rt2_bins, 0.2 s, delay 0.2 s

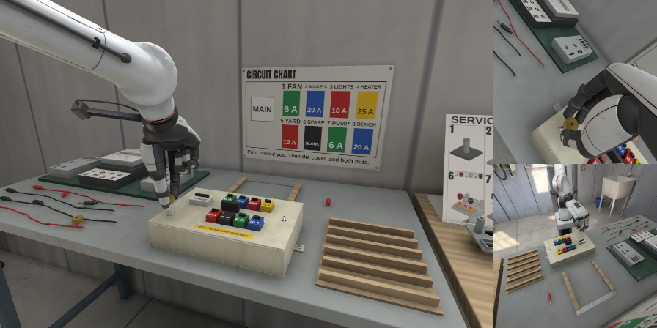R 526 29 939, 1 -1 -100, 84 55 0, 18, tips 22 44 177, 34 83 178, 8 84 177, -14 61 80, -31 59 72. Base. Camera 108 -402 1189, 84 46 -30, 47 -88 -1

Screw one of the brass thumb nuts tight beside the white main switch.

0 129 129 122 128 128 128 248 128 128 128 128 128 128 128 128 128 128 128 128 128 128 128 128 128 128
